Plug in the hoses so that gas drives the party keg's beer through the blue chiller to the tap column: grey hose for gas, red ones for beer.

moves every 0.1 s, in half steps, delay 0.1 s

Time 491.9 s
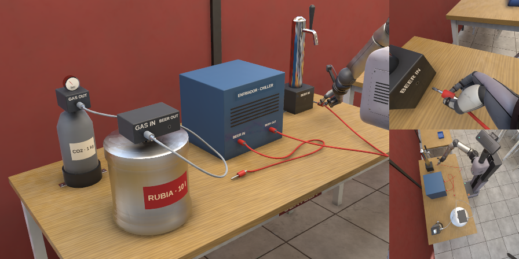C524 R629673690431565532571549551005t513527604i513551605m506538553r492536546e668578621

hold
hold
hold
R496498504
R489498509
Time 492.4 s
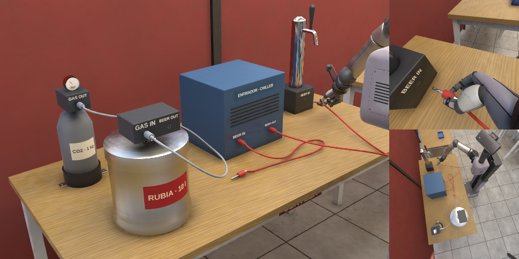C524 R628673691430565530569550552005t513527604i513551605m506538553r492536546e666578621

R481498517498500498500
R477500521498502498500
R477498521498502498500
R479496517
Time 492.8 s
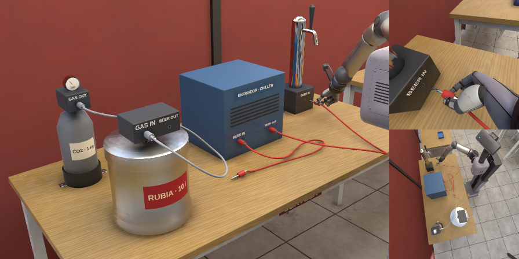C524 R625674694431566530570550551005t513527604i513551605m506538553r492536546e658577622

R487492511
hold
R498496500
hold
